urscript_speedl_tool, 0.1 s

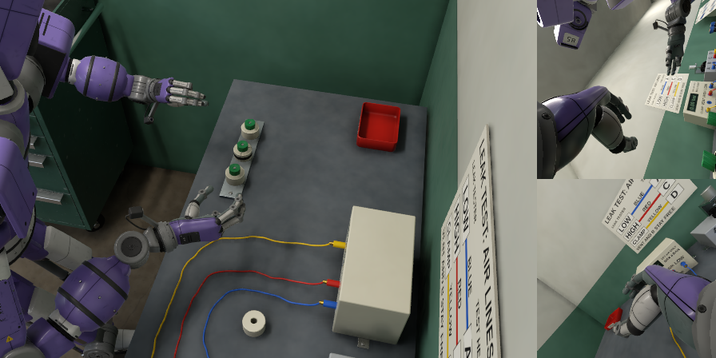R -95 938 729, 43 5 90, 90 -5 -43, 56, tips 15 12 124, 24 83 126, 6 83 125, -10 40 66. L -170 965 1056, 98 6 -20, 8 78 62, 35, tips 15 -22 124, 23 -72 125, 6 -73 125, -10 -40 66. Base. Camera 1937, 0 77 64, 100 0 0

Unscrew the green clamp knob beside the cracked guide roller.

speedl(in_tool([-0.013, -0.003, 0.026, 0.22, -0.22, 0.01]), a=5) # right
rq_move(101) # right
set_thumb([0.000, 0.000, 0.000]) # right
set_index([0.000, 0.000, 0.000]) # right
set_middle([0.000, 0.000, 0.000]) # right
set_ring([0.000, 0.000, 0.000]) # right
speedl(in_tool([0.015, -0.011, 0.066, -0.20, 0.17, 1.81]), a=5) # left
rq_move(144) # left
set_thumb([0.000, 0.000, 0.000]) # left
set_index([0.000, 0.000, 0.000]) # left
set_middle([0.000, 0.000, 0.000]) # left
set_ring([0.000, 0.000, 0.000]) # left
set_base([0.000, 0.000, 0.00])
